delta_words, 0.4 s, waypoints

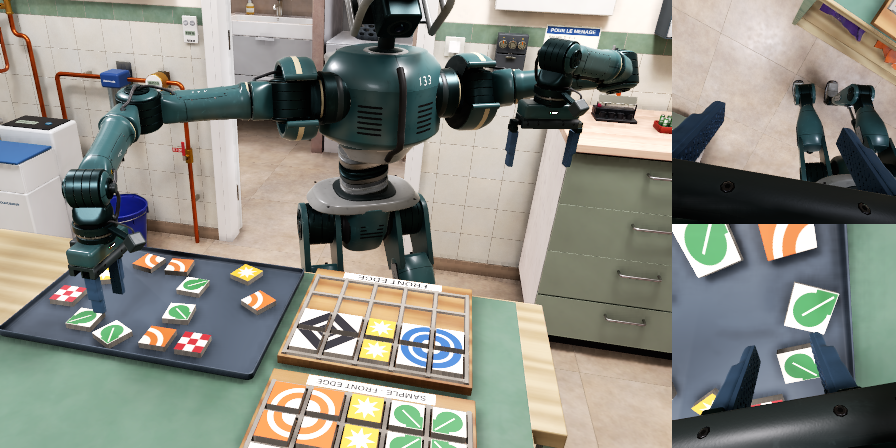R -385 577 816, 0 100 0, -21 0 -98, 50. L 428 396 1079, 0 100 0, -100 0 -5, 110. Base. Camera 640, 1 46 89, 100 -3 0

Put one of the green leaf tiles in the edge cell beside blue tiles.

R left 49 tipaway 0 L right 0 B500500500
